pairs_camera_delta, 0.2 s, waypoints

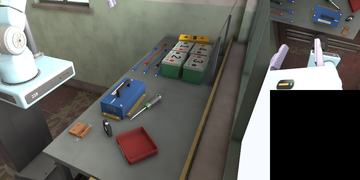R -96 -342 826, 33 83 44, -3 48 -88, 72. Camera 582, -4 -83 -56

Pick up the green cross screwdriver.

position x=+11 y=+33 z=+1 rotation rx=+0.7 ry=-4.1 rz=-6.5
